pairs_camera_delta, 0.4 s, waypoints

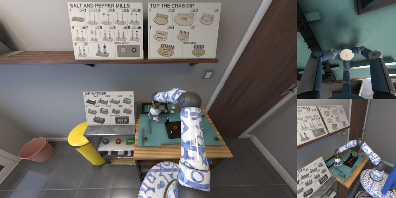R 59 177 904, 0 75 66, -63 51 -59, 33, tips 0 -24 146, 21 12 146, -22 12 146. Base. Camera 756, 0 -76 -65

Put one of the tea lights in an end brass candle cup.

position x=+7 y=-30 z=-31 grip=-16 thumb thumb_x=+0 thumb_y=+10 thumb_z=-4 index index_x=-14 index_y=-7 index_z=-6 middle middle_x=+14 middle_y=-7 middle_z=-5 | base forward=+0 left=+0 turn_left=+0.0
